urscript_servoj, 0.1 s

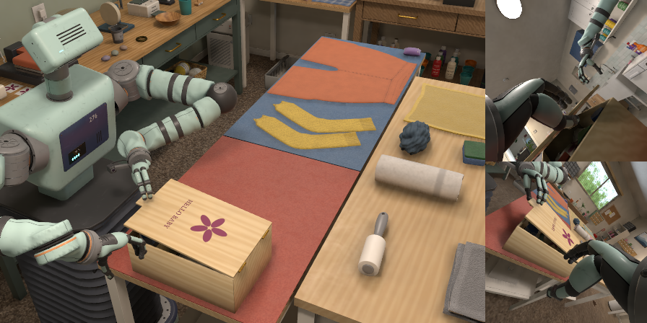R joints 94 98 -84 102 163 -66 -44, 476 -308 192, 6 16 -98, 34 92 17, 60, tips 12 3 105, 17 76 105, 3 76 105. L joints 92 35 -93 142 14 -104 134, 365 -86 168, 58 -53 -62, -46 41 -79, 24, tips 13 -21 104, 18 -58 106, 4 -58 105. Torso joints 219. Base. Camera 1074 -869 1004, -39 71 -58, 89 46 -3
servoj([1.6337, 1.7183, -1.4693, 1.7734, 2.8517, -1.1453, -0.7709]) # right
rq_move(66) # right
set_thumb([0.012, 0.003, 0.105]) # right
set_index([0.017, 0.076, 0.105]) # right
set_middle([0.003, 0.076, 0.105]) # right
servoj([1.5988, 0.6075, -1.6247, 2.4825, 0.2465, -1.8118, 2.3391]) # left
rq_move(178) # left
set_thumb([0.013, -0.021, 0.104]) # left
set_index([0.018, -0.058, 0.106]) # left
set_middle([0.004, -0.058, 0.105]) # left
set_torso([0.219])
set_base([0.000, 0.000, 0.0000])

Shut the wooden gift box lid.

servoj([1.6326, 1.7176, -1.4698, 1.7733, 2.8515, -1.1442, -0.7721]) # right
rq_move(64) # right
servoj([1.5782, 0.5952, -1.6590, 2.4688, 0.1954, -1.8195, 2.3540]) # left
rq_move(181) # left
set_thumb([0.013, -0.022, 0.105]) # left
set_middle([0.003, -0.058, 0.105]) # left
set_base([0.000, 0.000, -0.0003])
